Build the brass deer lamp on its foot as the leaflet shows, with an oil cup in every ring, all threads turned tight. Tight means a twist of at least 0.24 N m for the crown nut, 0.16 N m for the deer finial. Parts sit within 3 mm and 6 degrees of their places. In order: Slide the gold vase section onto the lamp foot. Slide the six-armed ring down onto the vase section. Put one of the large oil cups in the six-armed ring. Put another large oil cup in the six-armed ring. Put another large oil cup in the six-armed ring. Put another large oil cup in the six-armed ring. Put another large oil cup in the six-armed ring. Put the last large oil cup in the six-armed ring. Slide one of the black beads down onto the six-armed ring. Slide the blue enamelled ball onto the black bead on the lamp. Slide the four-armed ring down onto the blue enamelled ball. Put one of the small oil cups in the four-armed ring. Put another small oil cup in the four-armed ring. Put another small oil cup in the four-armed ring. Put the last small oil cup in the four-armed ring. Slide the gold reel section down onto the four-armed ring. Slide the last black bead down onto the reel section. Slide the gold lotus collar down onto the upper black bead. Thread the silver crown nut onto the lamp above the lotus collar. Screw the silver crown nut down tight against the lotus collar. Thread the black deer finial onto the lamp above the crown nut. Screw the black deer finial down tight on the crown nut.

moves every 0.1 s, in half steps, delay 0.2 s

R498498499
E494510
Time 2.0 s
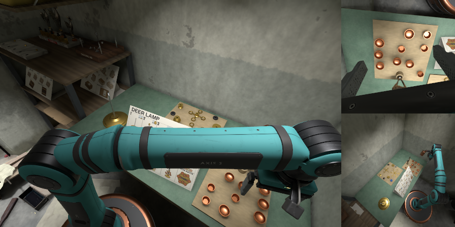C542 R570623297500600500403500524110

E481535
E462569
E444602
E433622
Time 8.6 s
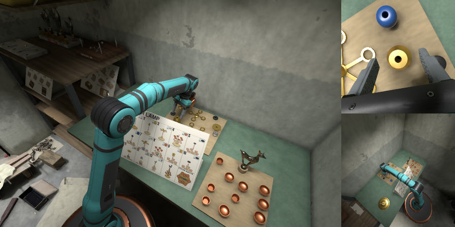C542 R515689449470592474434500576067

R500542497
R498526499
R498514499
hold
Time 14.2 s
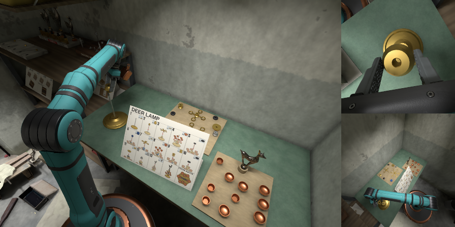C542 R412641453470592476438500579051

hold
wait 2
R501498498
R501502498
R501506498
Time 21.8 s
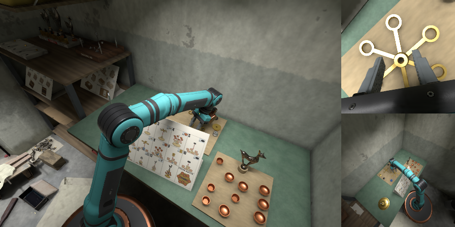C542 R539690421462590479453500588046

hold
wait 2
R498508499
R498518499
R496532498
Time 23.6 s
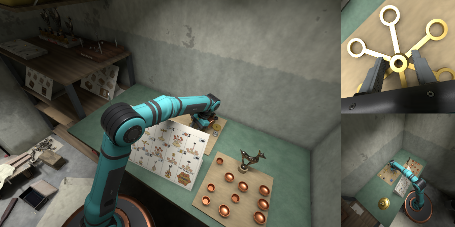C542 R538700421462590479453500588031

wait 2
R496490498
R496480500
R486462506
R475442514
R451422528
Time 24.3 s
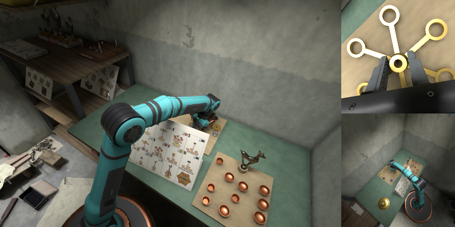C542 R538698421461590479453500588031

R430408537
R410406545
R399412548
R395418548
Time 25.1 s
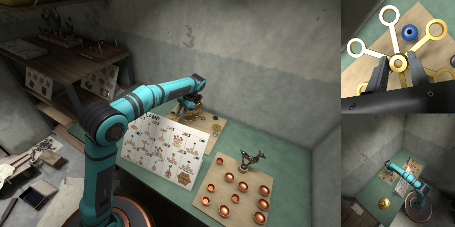C542 R511672435462590479453501588031

R377434538
R376436536
R375438533
R375442530
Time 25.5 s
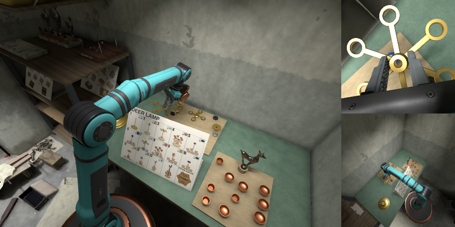C542 R493662442462590479453501588031

R371444528501502503500
R370444525
R370446523
R368450518
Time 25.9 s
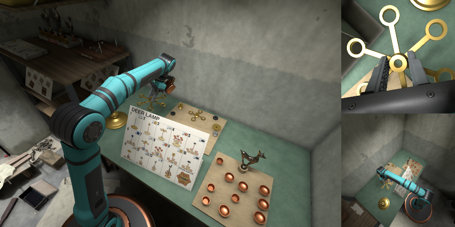C542 R472652447462590479453501588031

R365454515
R365458512
R364462509
R363466506
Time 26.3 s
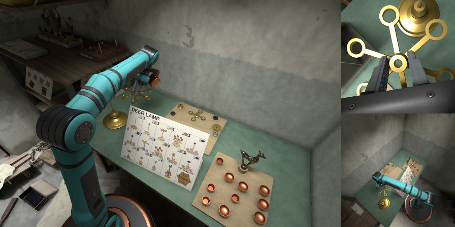C542 R446643451462590479453500588031

R365474503
R377490498
R395504494
R427516493
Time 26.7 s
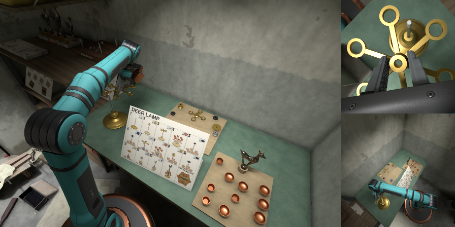C542 R422638452462590479453500588031

R457522495
R483516498
hold
R499498497
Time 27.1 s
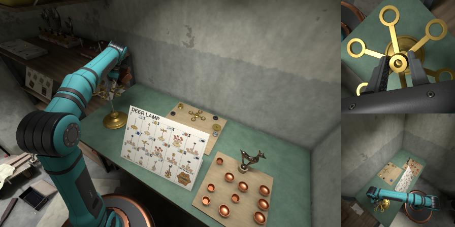C542 R410641452461590479453500588031

hold
hold
hold
hold
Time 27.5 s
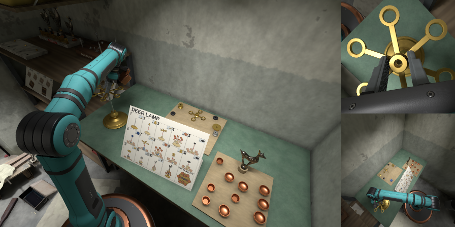C542 R409643452461590479453500588031

hold
R504496497
hold
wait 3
R499498497
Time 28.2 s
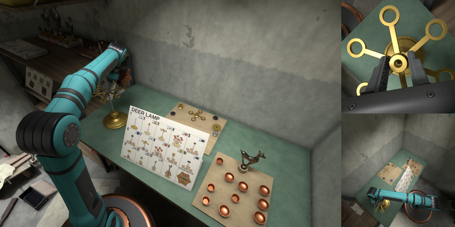C542 R410643452461590479453500588031

R499504497
R499508497
R501510498
R501508498
R501506498
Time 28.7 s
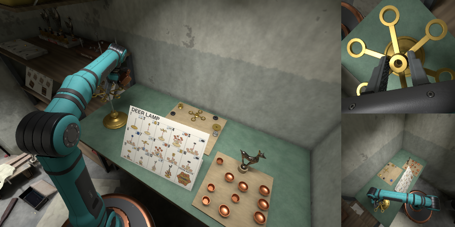C542 R410644451461590479453500588031

hold
hold
hold
R501512498
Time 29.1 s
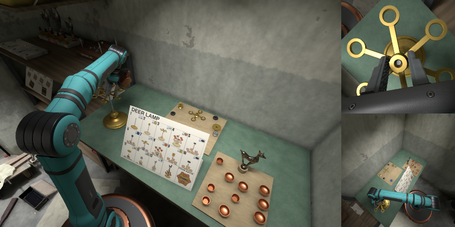C542 R410646451461590479453500588031

R501530498
R501560498
R501580498
R501598498
R501600498
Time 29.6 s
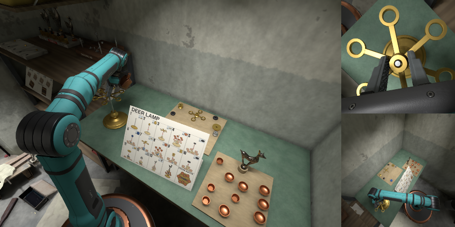C542 R410652451461590479453500588031

R501592498
R501582498
R501566498
R501552498
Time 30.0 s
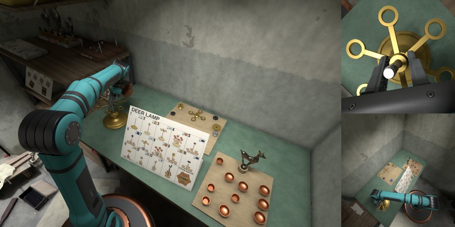C542 R410670451461590479453500588031

R501536498
R501524498
R501514498
R501508498
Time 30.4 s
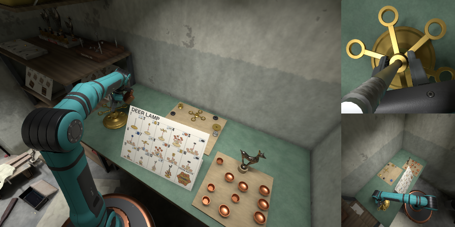C542 R410680451461590479453500588031

hold
R501498498
hold
hold
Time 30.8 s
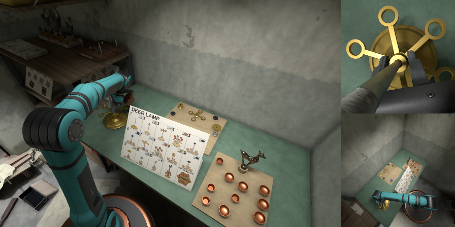C542 R410682451461590479453500588031

R499500497501500498511
hold
hold
R501498498
hold
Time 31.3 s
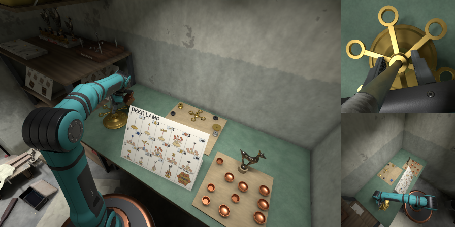C542 R410682451461590480453500588042

hold
R501488498
R501476498
R501452498
R499428497
R499398497
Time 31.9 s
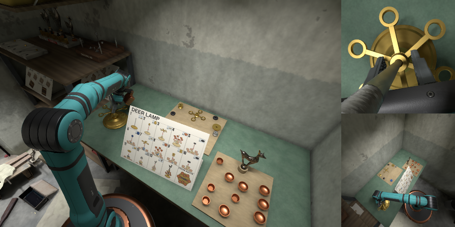C542 R410679451462590480453500588042

R501376498501500498503
R504364497502500496500
R509362491503500495500
R520366479
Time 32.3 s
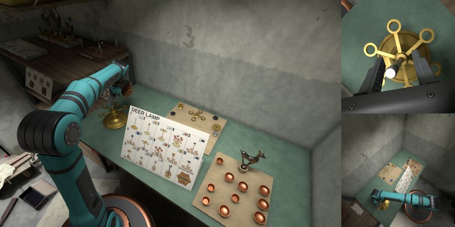C542 R410659451462591480453500588045

R534374466502500496503
R552386448502500496500
R568400436501500494500
R581420423501500494500
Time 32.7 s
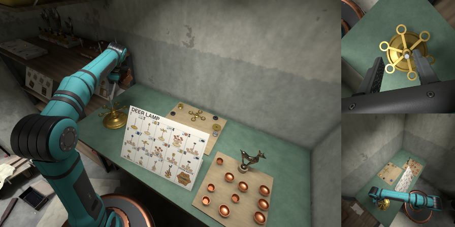C542 R415637447465592482454500589048

R590436414501500494505
R597454409503500495500
R599466405503500495500
R601480406504500493500
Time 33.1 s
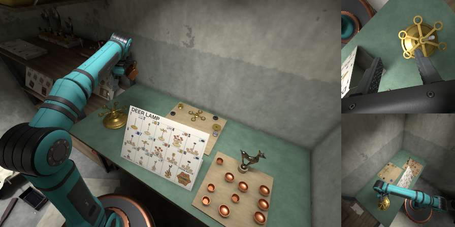C542 R430625433468593483454500589053

R602488404502500492504
R602494402502500492500
R602496402502500492500
R602500402502500492500
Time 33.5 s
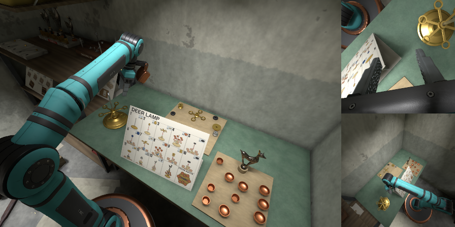C542 R448622417471595486454500589057

R604500403502500492504
R604500403502500492500
R603500404502500492500
R604500402503500490500
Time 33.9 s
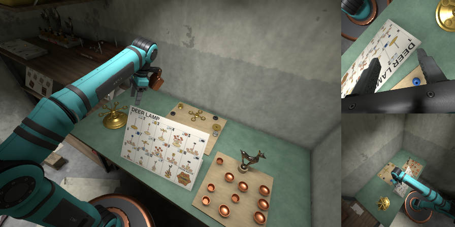C542 R465622400474596487455500589061

R603502402503500490500
R603500402502500492500
R601500401502500492500
R602500404502500492500
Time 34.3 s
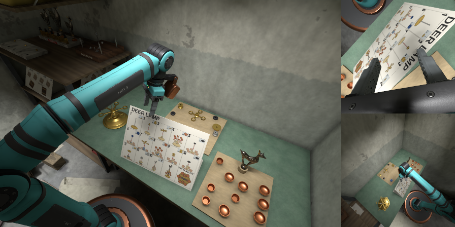C542 R483622383478597490455499589061

R603500402503498490500
R603500402503498490500
R603500402502500492500
R603500402502500492500
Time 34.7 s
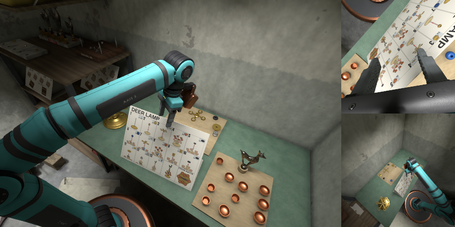C542 R501622367482598492455499589061

R603500402502500492500
R603502402502500492500
R603502402502500492500
R602506403502500492500
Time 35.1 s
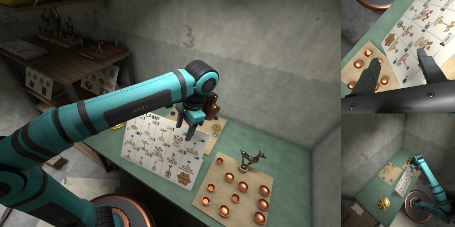C542 R519622350486599494455499589061

R602510403500500491500
R602520403500500491500
R599530404502500492500
R597544408502500492500
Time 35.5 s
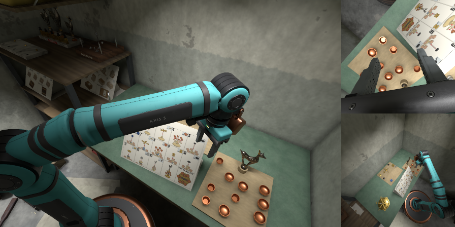C542 R537624334490599496456499590061

R591556411
R584576421501500494500
R572592431501500494500
R555610447502500492500
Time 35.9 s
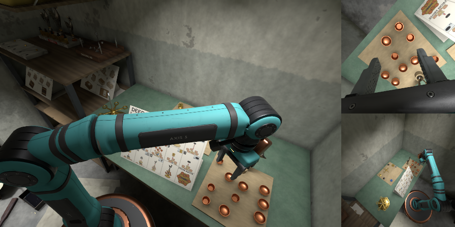C542 R553633319493600497456499590061

R539624461
R523634476501500494500
R511638487501500494500
R503638495503500495500
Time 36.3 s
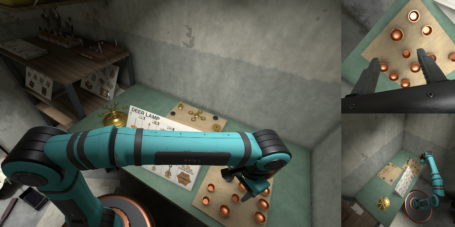C542 R562653311496600498456500590061

R499634497503500495500
R499624497
R498608499
R498582499
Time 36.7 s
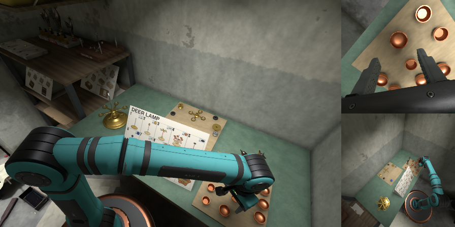C542 R562675311499600500456500590061

R498556499
R498528499
R496510498501500498500
R498500499
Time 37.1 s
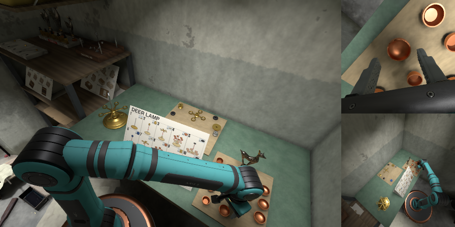C542 R562690311499600500456500590061

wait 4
R496496498
R496496500
hold
hold
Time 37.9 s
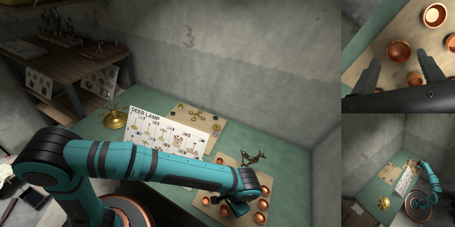C542 R562690311500600500456500590061

hold
R498506499
R496514498
R496526498
R496532498
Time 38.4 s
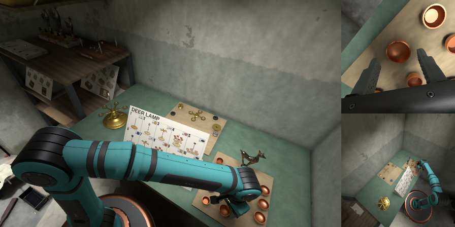C542 R562690311500600500456500590061

R498532499
R498528499
R498518499
R498510499
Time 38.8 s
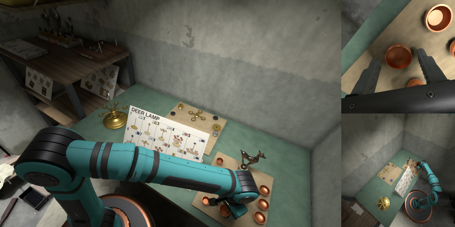C542 R562696311500600500456500590061

hold
R498500499
R498498499500500500472
hold
